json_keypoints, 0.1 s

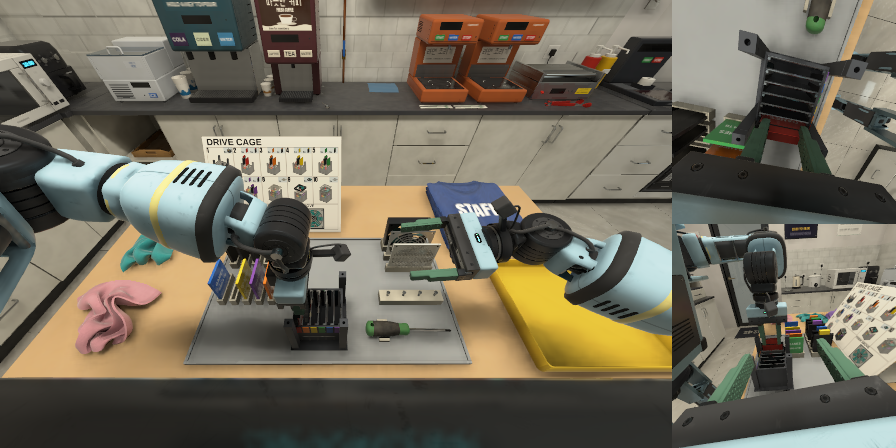R 380 -139 245, 2 99 -17, 98 1 18, 88. L 339 74 136, 1 0 -100, -100 0 -1, 39. Base. Head 0 46. Camera 115 1 588, 69 0 -72, 0 -100 0
{"right": {"points": [377.6, -257.3, 265.1, 326.9, -139.6, 235.4, 432.9, -138.5, 254.2]}, "left": {"points": [338.1, 73.7, 255.8, 309.3, 74.3, 135.7, 368.2, 74.0, 136.0]}, "base": [0.0, 0.0, 0.000], "head": [0.002, 0.803]}

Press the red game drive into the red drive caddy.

{"right": {"points": [377.6, -257.7, 265.1, 326.9, -140.0, 235.4, 432.9, -138.8, 254.3]}, "left": {"points": [338.0, 73.2, 255.7, 313.6, 73.2, 135.6, 363.6, 73.0, 135.9]}, "head": [0.004, 0.803]}
